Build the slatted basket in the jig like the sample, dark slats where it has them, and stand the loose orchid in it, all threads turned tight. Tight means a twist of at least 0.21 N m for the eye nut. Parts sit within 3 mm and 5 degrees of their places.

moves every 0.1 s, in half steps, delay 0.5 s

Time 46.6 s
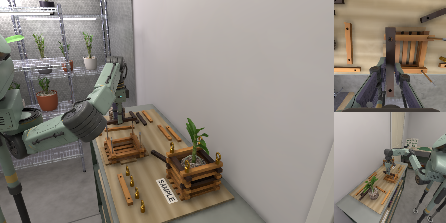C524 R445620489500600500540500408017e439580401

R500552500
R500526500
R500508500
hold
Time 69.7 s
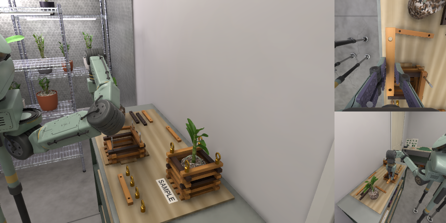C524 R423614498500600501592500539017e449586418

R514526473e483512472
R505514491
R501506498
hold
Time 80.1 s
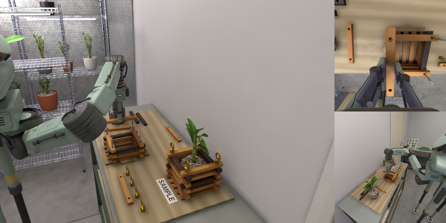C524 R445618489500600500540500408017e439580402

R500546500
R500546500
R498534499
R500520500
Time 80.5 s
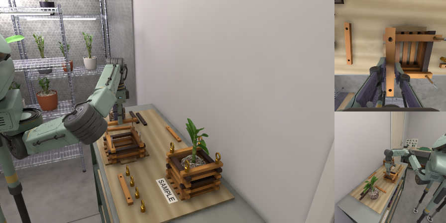C524 R445622489500600500540500408017e440582401

hold
hold
R500502500500500500513
hold
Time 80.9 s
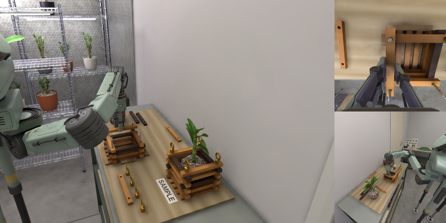C524 R445631489500600500540500408017e441585400

hold
hold
R500496500
R500478500
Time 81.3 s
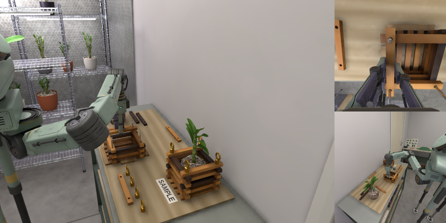C524 R445632489500600500540500408017e441586400

R502456501500496500500
R514428507500478500500e499476521
R532414516498460499500
R560432529498444499500
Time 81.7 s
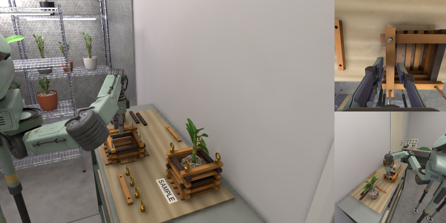C524 R445633489500600500540500408030e441586400

R586460539497434497500
R602498547497430497500e538528570
R608524549499426497500e536534569
R608544549499426497500e525522558
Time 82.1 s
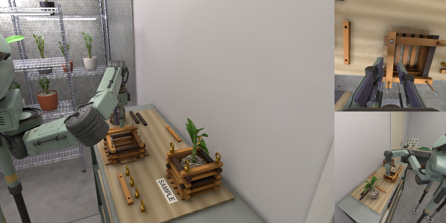C524 R447622490500600500548500412030e441583401

R604554547500426496500e519518552
R600560546500426494500e521526553
R600566546500426494500e524542556
R598572545501426496500e521548557
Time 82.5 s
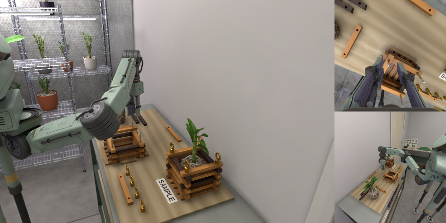C524 R464615498501600499582499443030e447585413

R593574541501428496500e518546556
R584572538502442494500
R569564532500462494500
R545548521500482496500
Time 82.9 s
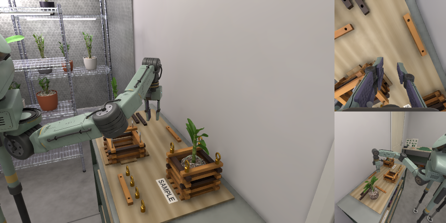C524 R485626507502600500600498491030e452591425

R524528511
R509514504501498498500
hold
hold
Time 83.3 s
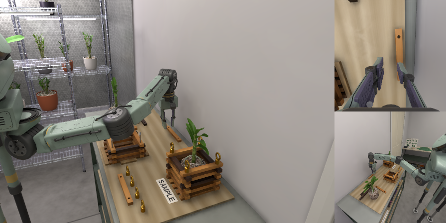C524 R503640515503600502594496534030e456599437

hold
R500506500
R502514501501502498500
R502522501
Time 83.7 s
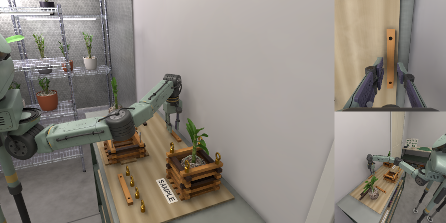C524 R507645517504600502592495540030e457603442

R503524499
R503520499
R500516500
hold
R500502500
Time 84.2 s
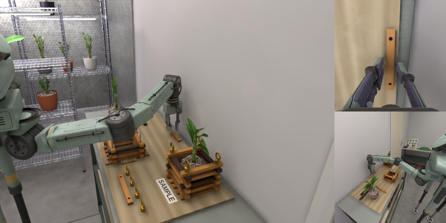C524 R507646517505600502592495539030e457604442

hold
hold
R500500500500500500479
hold
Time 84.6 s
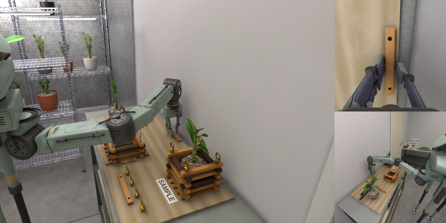C524 R508650517505600502592494539030e457606441

hold
hold
hold
hold
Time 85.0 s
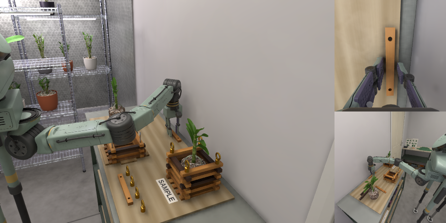C524 R508651517505600502592494539030e457607441

R500496500
R498480499e497484501
R495456496500506500500e496474500
R484424485500526500500e492458493
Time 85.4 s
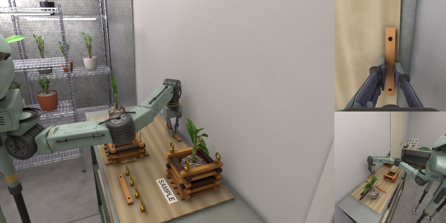C524 R508651517505600502592494539018e457607441

R472402472499546502500e487446482
R455396453499562502500e483440460
R442408438501568503500
R433426424500572500500
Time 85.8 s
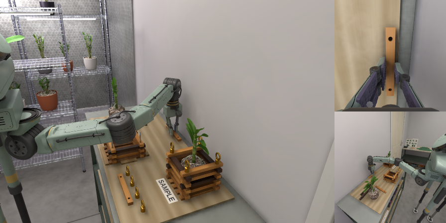C524 R508648517505600502592494539017e457606441

R428444420499572502500e475464414
R422456413499572504500e469466407
R417466407500572504500e462468402
R416476405501572503500e454474400
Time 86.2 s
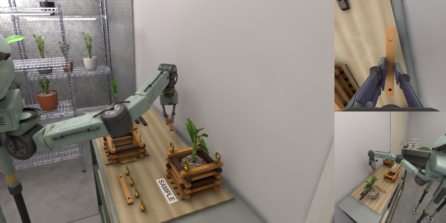C524 R501629510506600500600494505017e455596437

R414484404499574502500e445476401
R415492406499572504500e440478405
R417500407499568504500e434482407
R425506414500550504500e436492414
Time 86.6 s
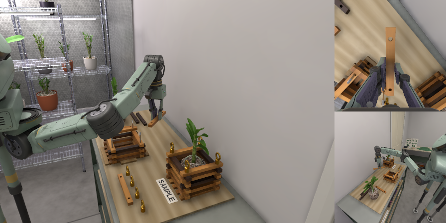C524 R486618493506600498590494457017e450588419

R437512429501530503500
R461512456499514502500
R482510480499506502500
R496506494
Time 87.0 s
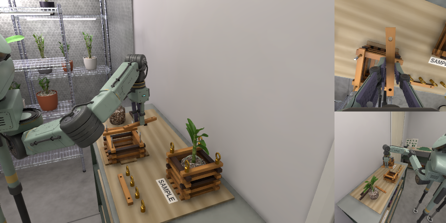C524 R468615474504600496557494418017e438582398

hold
R500500500
hold
hold
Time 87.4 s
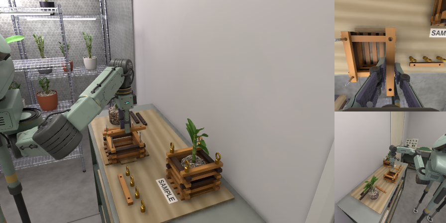C524 R457617462503600496540495408017e427582383

hold
R498504499
R498506499
R500510500
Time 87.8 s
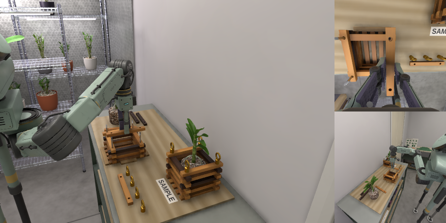C524 R457618461502600496539495408017e427583382

R500512500
R500514500
R500516500
R500528500
R500540500
R501546498
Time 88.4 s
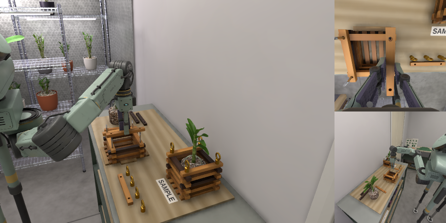C524 R457619461502600496539495408017e427583382

R501544498e501516492
R500534500e500512494
R500520500e499504497
hold
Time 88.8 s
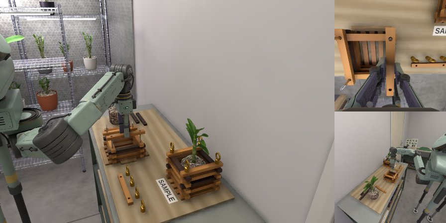C524 R457623461502600496539495408017e428585382

R500502500
hold
hold
R500502500500500500510
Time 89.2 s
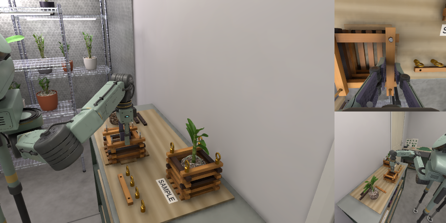C524 R457631461502600496539495408017e428589380

R500502500500500500509
hold
hold
hold
hold
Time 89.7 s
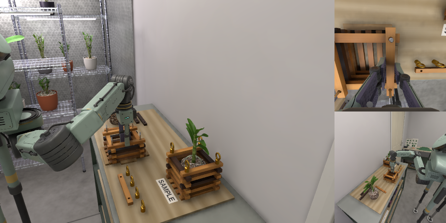C524 R457632461502600496539495408017e428589380

R499490502
R499470502
R499444515500492500500
R500420534500478500500
R502422563500464500500e534464564
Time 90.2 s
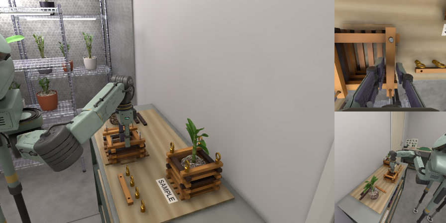C524 R457632461502600496539495408026e428589380

R504444591499452502500e549472585
R505474611501446503500e558486596
R506496622502442501500e561500604
R507512624502442501500e556510606
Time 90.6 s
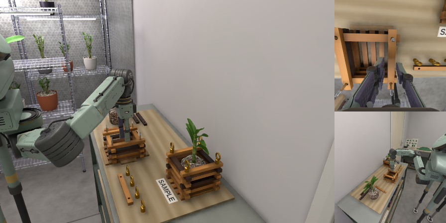C524 R457624463502600496543496410026e428587381

R508524621502444501500e551518604
R509534619502444501500e544524604
R507538618502444501500e536526603
R507544618502442501500e530532603
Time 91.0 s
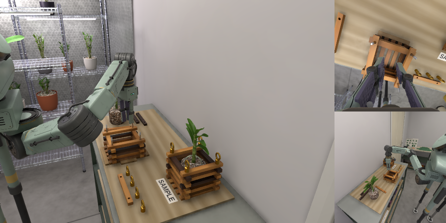C524 R458614482502600497571497429026e437581397

R508546616502444501500e523534605
R508550616502442501500e516536604
R507554612502444501500e509536602
R507556612503444499500e503536601
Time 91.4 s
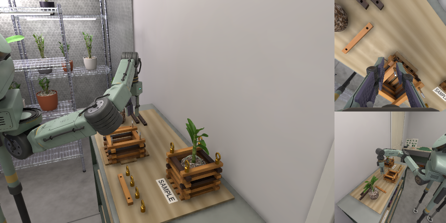C524 R459619507502600498593498462026e448584419

R508558610503444499500e495536599
R507558601502454501500e489534592
R506558592502470501500
R506548569503484499500
